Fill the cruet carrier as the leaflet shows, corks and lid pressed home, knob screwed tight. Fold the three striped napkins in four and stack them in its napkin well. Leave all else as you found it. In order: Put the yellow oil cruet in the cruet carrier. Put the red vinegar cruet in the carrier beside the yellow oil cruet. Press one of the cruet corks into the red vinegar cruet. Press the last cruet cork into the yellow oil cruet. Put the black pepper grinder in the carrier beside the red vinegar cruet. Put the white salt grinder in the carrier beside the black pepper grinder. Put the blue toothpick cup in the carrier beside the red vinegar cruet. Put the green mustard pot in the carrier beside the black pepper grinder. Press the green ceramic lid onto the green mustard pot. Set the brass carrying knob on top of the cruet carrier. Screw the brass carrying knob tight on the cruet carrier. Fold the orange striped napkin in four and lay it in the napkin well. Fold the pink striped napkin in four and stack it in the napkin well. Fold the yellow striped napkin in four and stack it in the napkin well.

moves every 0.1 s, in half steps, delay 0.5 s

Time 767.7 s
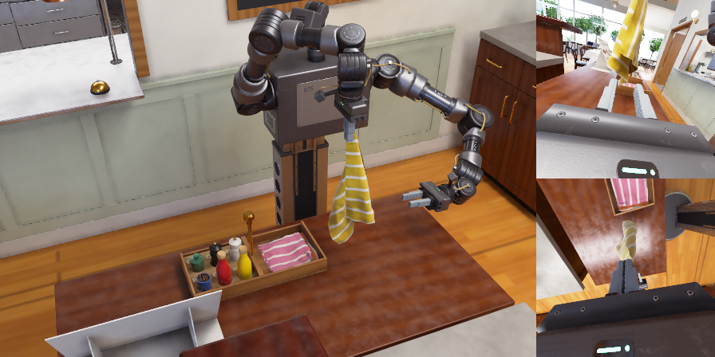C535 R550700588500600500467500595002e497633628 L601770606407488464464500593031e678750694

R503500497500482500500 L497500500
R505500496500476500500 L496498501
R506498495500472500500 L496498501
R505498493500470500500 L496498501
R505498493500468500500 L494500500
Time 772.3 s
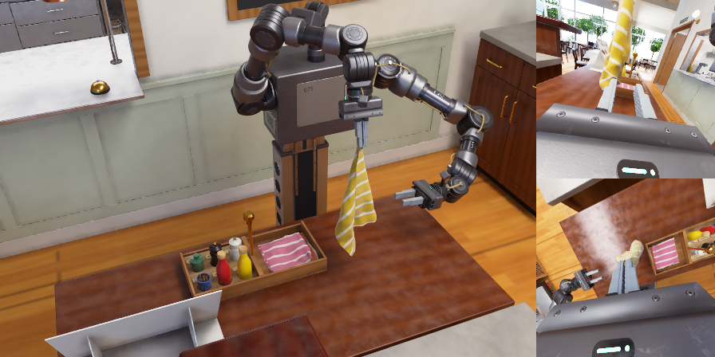C535 R558700579506594468402500480002e496631631 L595769607408488463463500593031e678751693

R503498500467500492500e496498501
R502498499468500493500
R500496500469500495500
R501496502475500495500
R501498502483500496500
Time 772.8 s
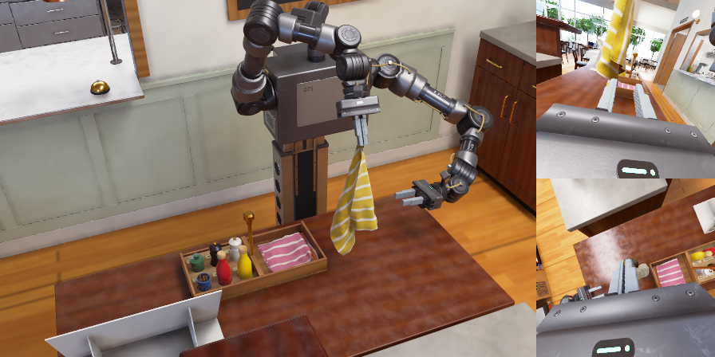C535 R559699579512581442402500480002e492628634 L595769607408488463463500593031e678751693

R500498500
R499500498
hold
hold
hold
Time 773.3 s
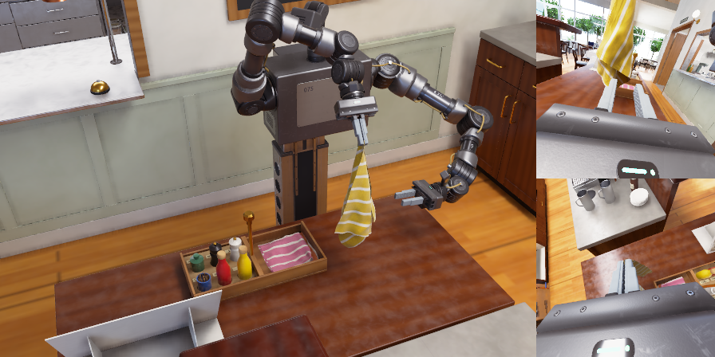C535 R560699579515565426402500480002e494628636 L595769607408488463463500593031e678751693

hold
hold
hold
hold
hold
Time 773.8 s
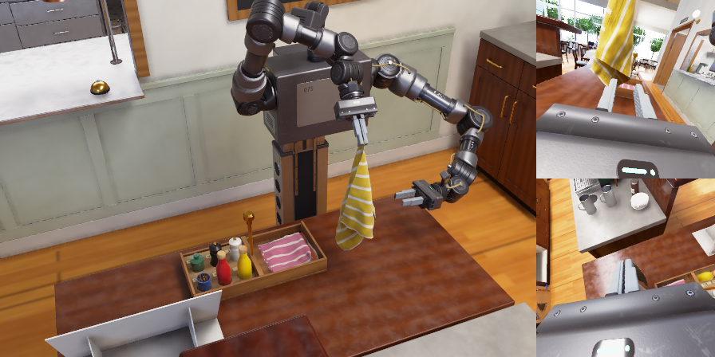C535 R559699579515565425402500480002e494628636 L595769607408488463463500593031e678751693

hold
hold
hold
hold
hold
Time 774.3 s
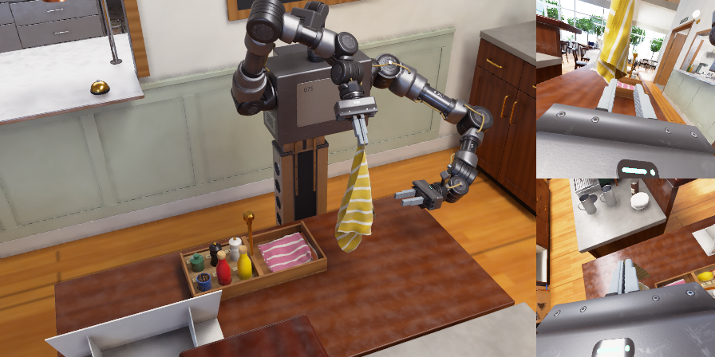C535 R559699579515565425402500480002e494628636 L595769607408488463463500593031e678751693

hold
hold
hold
hold
hold
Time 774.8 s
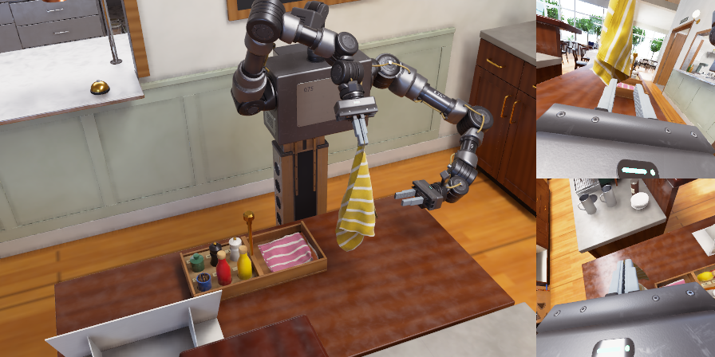C535 R559699579515565425402500480002e494628636 L595769607408488463463500593031e678751693

hold
hold
hold
hold
hold
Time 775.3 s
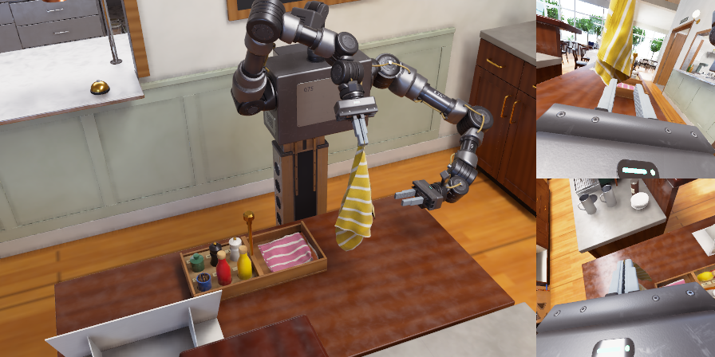C535 R559699579515565425402500480002e494628636 L595769607408488463463500593031e678751693

hold
hold
hold
hold
hold
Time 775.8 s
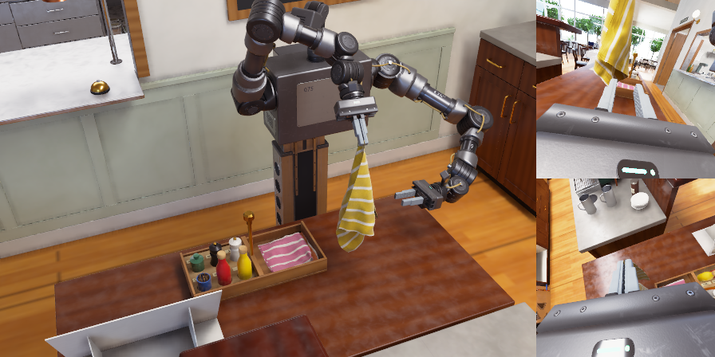C535 R559699579515565425402500480002e494628636 L595769607408488463463500593031e678751693

hold
hold
hold
hold
hold
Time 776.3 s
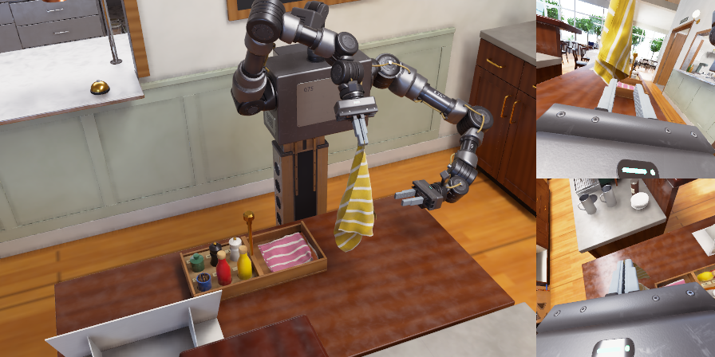C535 R559699579515565425402500480002e494628636 L595769607408488463463500593031e678751693

hold
hold
hold
hold
hold
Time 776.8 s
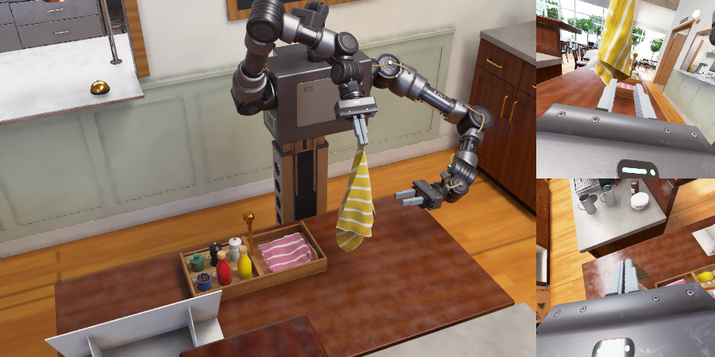C535 R559699579515565425402500480002e494628636 L595769607408488463463500593031e678751693

hold
hold
hold
hold
hold
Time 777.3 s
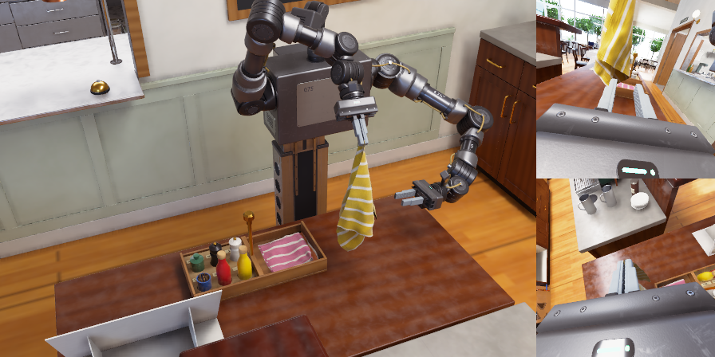C535 R559699579515565425402500480002e494628636 L595769607408488463463500593031e678751693

hold
hold
hold
hold
hold
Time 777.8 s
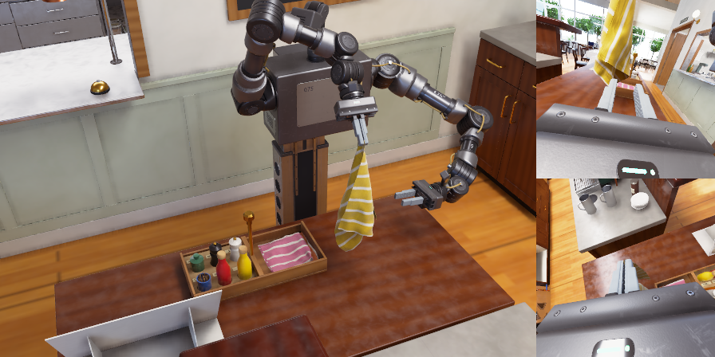C535 R559699579515565425402500480002e494628636 L595769607408488463463500593031e678751693

hold
hold
hold
hold
hold
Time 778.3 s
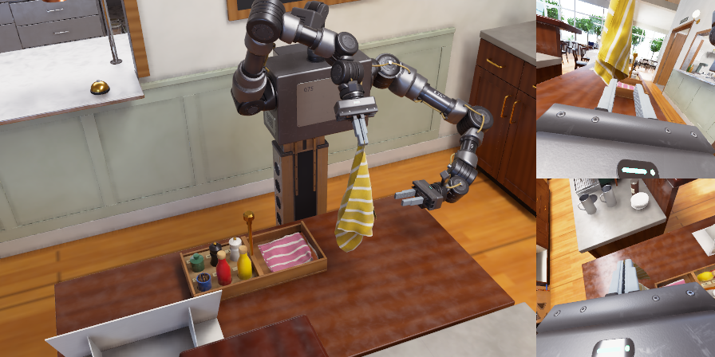C535 R559699579515565425402500480002e494628636 L595769607408488463463500593031e678751693

hold
hold
hold
hold
hold
hold
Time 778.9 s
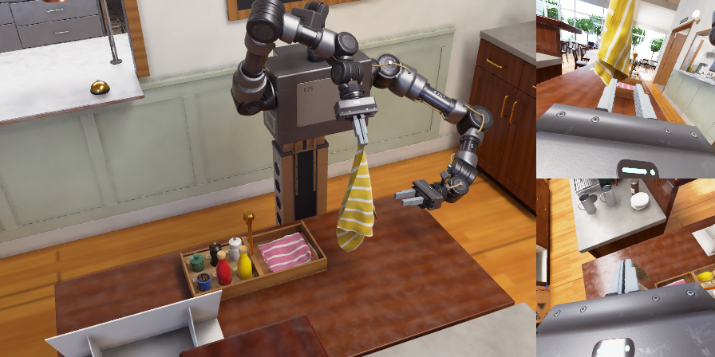C535 R559699579515565425402500480002e494628636 L595769607408488463463500593031e678751693

hold
R498500501500494500500
R498500501498488501500
R498500501500478500500 L498498501500502500500
R498498501500472500500
R498498504502466499500
R498498504499462498500 L499500498502502499500
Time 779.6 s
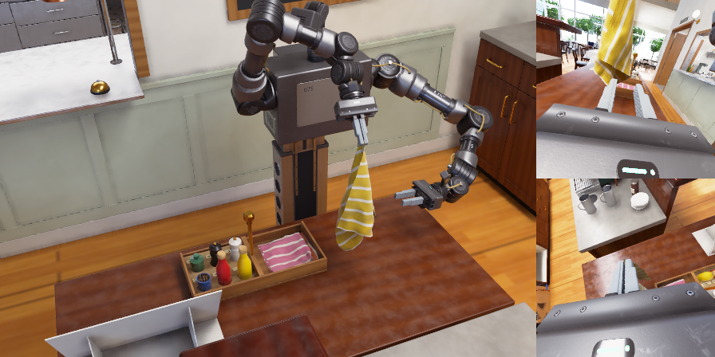C535 R560699579516565425402500479002e494628636 L595769607408488463463500593031e678751693

R497500505499460498500 L500500500
R497500505500462500500 L500500500500502500500
R497498505500462500500 L500502500500502500500
R500498506500462500500 L500500500
R498498507500460500500e430532470 L501500502500502500500
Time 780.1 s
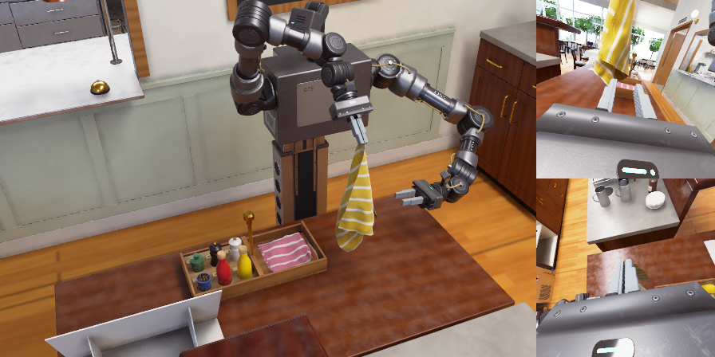C535 R559699580533564431410500457002e481629630 L595769607407488465464500593031e678750693

R498500507500460500500
R496500508502462499500 L501500502500502500500
R496498508502462499500 L500500500500502500500
R495498507500462500500 L500500500500502500500
R495498507500460500500 L498500501500502500500
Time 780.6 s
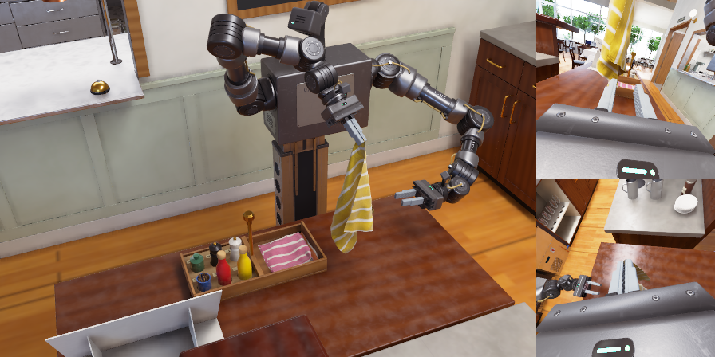C535 R559698581553564444428500431002e463635622 L595769607407488466466500594031e678750692

R496500508500460500500 L500498503500502500500
R496500511500462500500 L501500502500504500500
R498500513500462500500e474526485
R499498511500462500500 L500500500
R499500511500460500500
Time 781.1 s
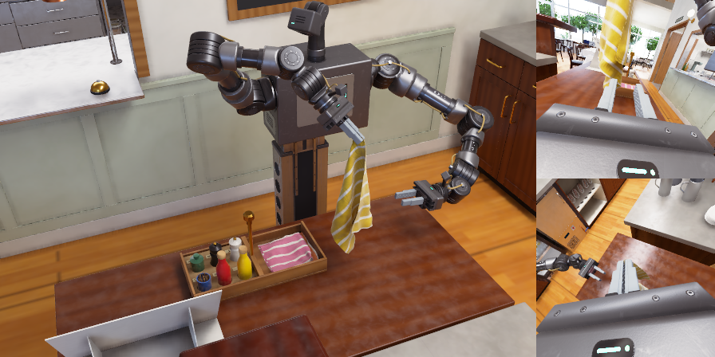C535 R558698583568564464453500412002e450645615 L595769607406488467467500594031e678750692

R498500513500462500500 L501500502500502500500
R498500513502462499500
R498498513502462499500
R498500513500462500500 L498500501500502500500
R496500514500462500500
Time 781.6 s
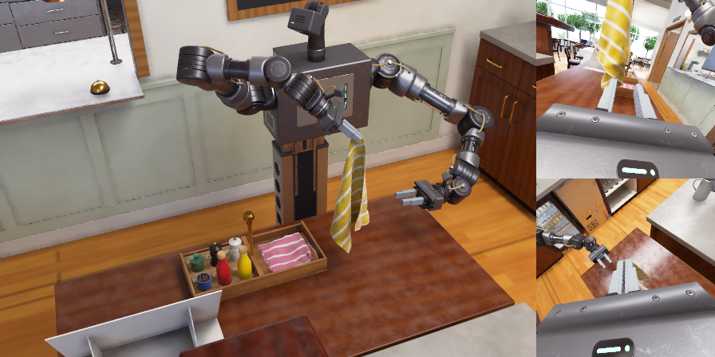C535 R558698585576564487484500401002e443652611 L595769608406488469469500595031e677750691

R496500514500462500500 L501498502500504500500
R496500514500460500500
R496500514500462500500
R495500512501462502500 L498502501500502500500
R495498512500462500500
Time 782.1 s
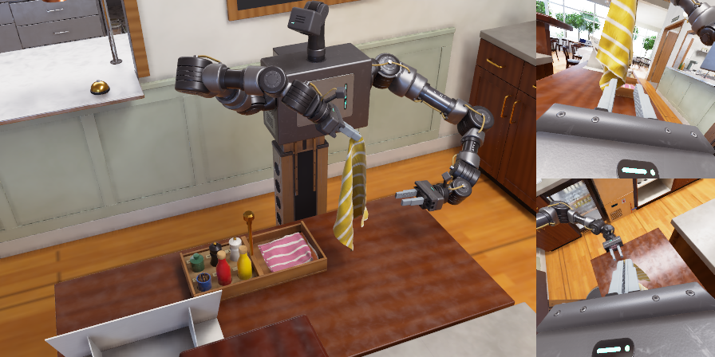C535 R557698588576564511515500401002e443656607 L595769608405488471470500596031e677749691

R495498512500460500500 L501500502
R495500512500462500500 L501500502500502500500
R495500512500462500500
R496500514500462500500 L500500500500502500500
R496500514500462500500 L500500500500502500500
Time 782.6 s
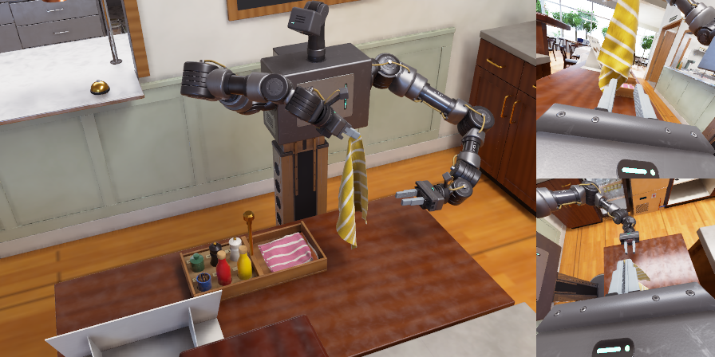C535 R556698591568564535545500411002e448658604 L595769608405488472472500596031e677749690

R497500515500462500500
R499500514500462500500 L500500503500502500500
R499500514501460502500
R498500513501460502500 L501498502500502500500
R496500514500462500500 L500498500500504500500
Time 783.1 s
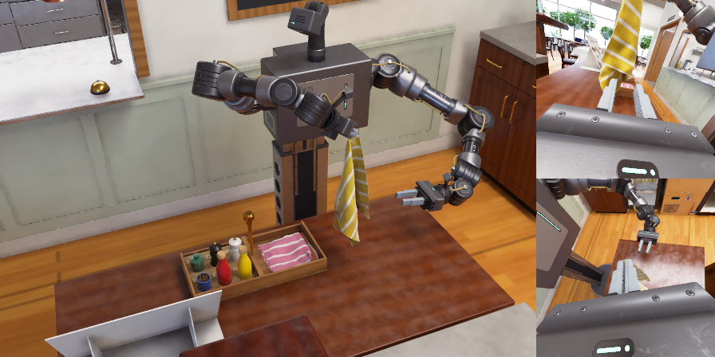C535 R555698594554564554571500430002e458657602 L595769608404488474474500596031e677749689

R496500514500462500500
R495500512500462500500 L498500501
R495500512500462500500
R496500511500462500500 L501500502500502500500
R496500511500462500500
